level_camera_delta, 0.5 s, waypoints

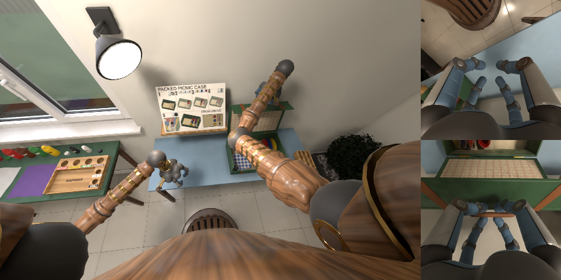R 354 661 734, -3 96 27, -78 -19 60, 25, tips 0 -23 177, 22 0 177, 0 21 177, -24 0 177. L -191 858 274, 18 98 2, -91 17 -37, 40, tips 0 30 179, 29 0 179, 0 -29 179, -29 0 179. Base. Camera 1145, 0 84 54, 100 0 0

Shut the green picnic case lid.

R500500500500500500475t500520490i476504486m505475485r524495486 L500500500500500500501t500500500i500500500m500500500r500500500 B500500500
